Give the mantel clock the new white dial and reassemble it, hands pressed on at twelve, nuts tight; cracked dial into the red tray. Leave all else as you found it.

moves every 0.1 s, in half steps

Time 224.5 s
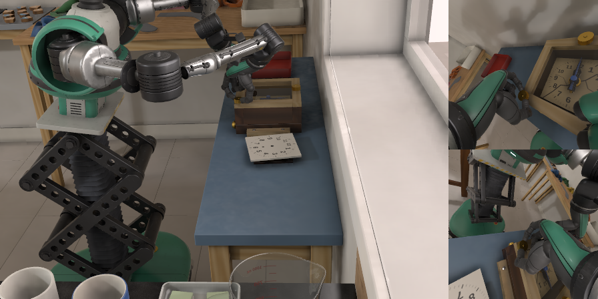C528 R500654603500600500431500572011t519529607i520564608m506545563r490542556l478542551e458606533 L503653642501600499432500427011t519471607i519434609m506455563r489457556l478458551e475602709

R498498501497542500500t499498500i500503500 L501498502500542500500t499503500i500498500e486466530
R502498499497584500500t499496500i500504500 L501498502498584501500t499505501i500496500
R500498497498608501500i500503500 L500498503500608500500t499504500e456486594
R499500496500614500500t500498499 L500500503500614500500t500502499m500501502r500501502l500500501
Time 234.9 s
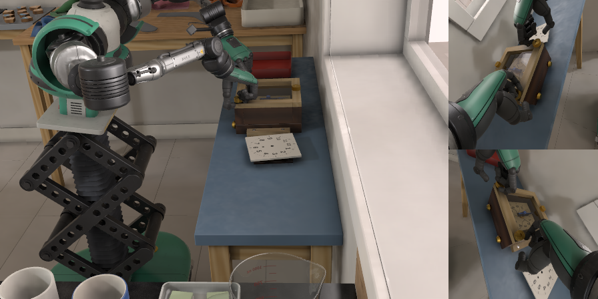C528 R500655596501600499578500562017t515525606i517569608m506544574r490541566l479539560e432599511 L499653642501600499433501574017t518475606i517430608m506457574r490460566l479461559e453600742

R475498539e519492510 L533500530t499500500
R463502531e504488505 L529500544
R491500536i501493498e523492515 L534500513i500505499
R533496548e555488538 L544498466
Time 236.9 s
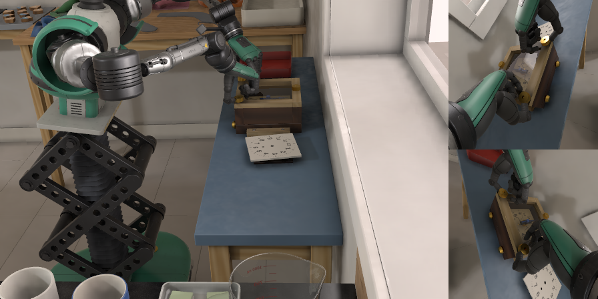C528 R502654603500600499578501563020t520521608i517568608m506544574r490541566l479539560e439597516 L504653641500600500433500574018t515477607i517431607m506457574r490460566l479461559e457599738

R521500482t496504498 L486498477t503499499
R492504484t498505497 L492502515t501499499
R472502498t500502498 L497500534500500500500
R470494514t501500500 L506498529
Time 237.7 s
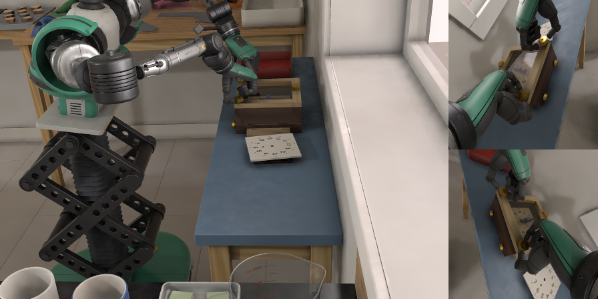C528 R500654602500600499578500563016t517525606i517569607m506544574r490541566l479539560e437598514 L504653642501600500433501574017t517476606i517431607m506457574r490460566l479461559e455600740

Rt501502500i500498500 Lt500498500i500502500
R497496503t501505500i500495500 L498496501t501495500i501504500
R497494503 L497494500i501505500
R498494501i500495500 Li500504500
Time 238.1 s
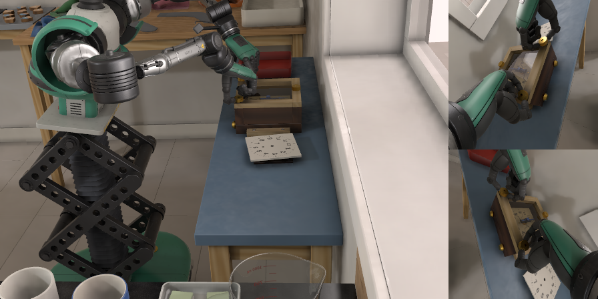C528 R500654602500600499578500563011t518528607i517565608m506544574r490541566l479539560e437598514 L504653642501600500433501574011t517472606i518434607m506457574r490460566l479461559e455600740

Rt499497500i500498500 L500498500500498500500t500498500i500504500
R500498500500498500500t500500499i501497499m500500499l500500499 Lt500502500i500501500
R500500500500494500500t500505497i501495497m500500497r500500497l500500498 L500498500500494500500t500498498i501504498m500500498r500500498l500499499
R500500500500466500500t501509497i502492496l501500497 L499500498500466500500t500494497i501507496m500500497r500500497l500500497e508504494
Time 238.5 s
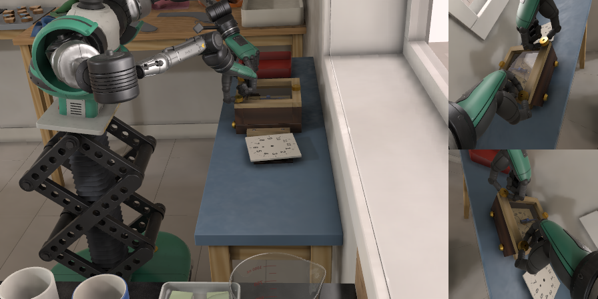C528 R500654602500600499577500564010t517528606i518564607m506544573r490541565l479539559e437598514 L504653642501600500431501573010t518472606i518436608m506457574r490460566l479461559e455599740

R500500500500434500500m500500497r500500497 L497500500500434500500t500493497i501508496m500500497l501500497
R501498502500414500500t501508497i502490496m500500497r500500497l501501497 L497500500500414500500t501492497i502509496m500500497r500500497l501500497
R501498502500408500500i501490496m500500497r500500497 L497498500502408499500m500500497r500500497
R500498500502404499500t500509497m500500497r500500497l500500498 L499498498502404499500m500500497l500500498
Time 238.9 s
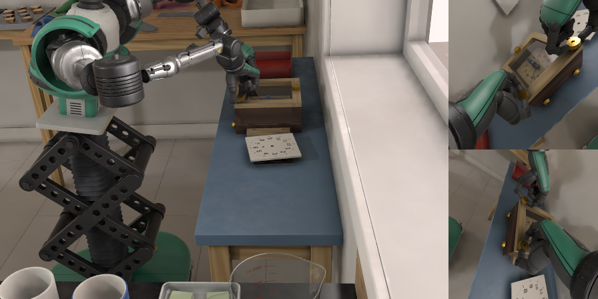C528 R500654602500600498531502595009t518530606i519563608m506544569r490540561l480540555e440601516 L503653643500600500403500526009t518470606i518436607m506457570r491460562l479461555e461599734

R498500501503396500500m500500497r500500497l500500498 L499498498500398500500i501510496m500500497r500500497l500500498e556478417
R500498503503400500500 L497498497500402500500
R500496503500438500500m500500497r500501497l500501498 L499496498502438499500m500500497r499500497l500499498
R498496501500478500500 L499496498
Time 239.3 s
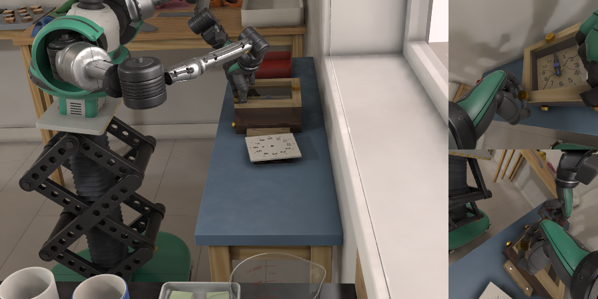C528 R500653603500600500469500595009t518530607i518563608m506544566r491541558l479540553e450605524 L503653642501600499407500464009t517470606i518436608m506457566r490460559l479460553e470597719

R498494501 L500492500503496500500t501492496m500500497r500499498l500499498
R500492500i502490495m500501498r499501499l500501499 L500492500
R500490500499500498500 L499492498
R500490500 L499490498m500499499r499499499l500499499
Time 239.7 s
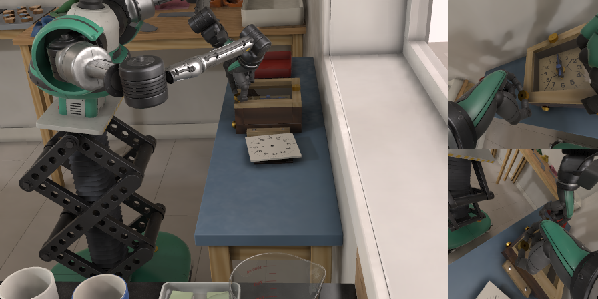C528 R500652603500600499468500595010t518530607i518563608m506545563r490542556l478541551e450605525 L503651642501600500407501462009t518470606i518437608m506457564r491459557l479459551e471596718

R500488500r500502499l500501499 L500488500
R500488500 L500488500
L500492500m500499500r500498499
hold
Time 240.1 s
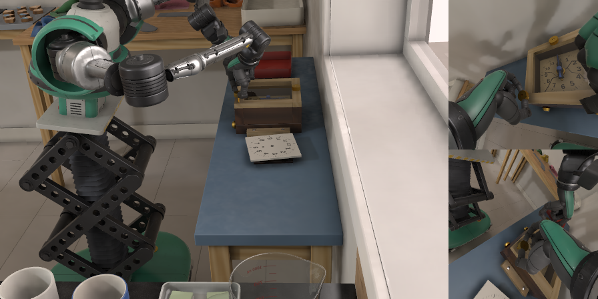C528 R500650603500600499468501595010t518530607i518563608m506545563r490543556l478542551e450604525 L503649642501600500407501463009t518470606i518437608m506455563r490458556l478459551e471596718

hold
R497484497500506500500 L498484504500506500500
R495472491500514500500 L498472510500516500500e485486526
R489476478500534500500t500507497i501491495 L495476522500536500500e468490553
